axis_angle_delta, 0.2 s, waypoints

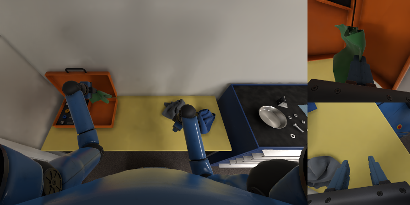R 410 -148 112, 5 8 -100, -84 54 0, 44. L 607 387 230, 57 0 -82, 82 0 57, 3. Base. Head 0 57. Camera 100 0 887, 54 0 -84, 0 -100 0

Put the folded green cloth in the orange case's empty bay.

right position: 0.0 0.0 0.0
left position: 0.9 1.9 0.1; rotation: -0.01 0.02 1.00 0.5; gripper: 0.0
base: 0.0 0.0 0.0
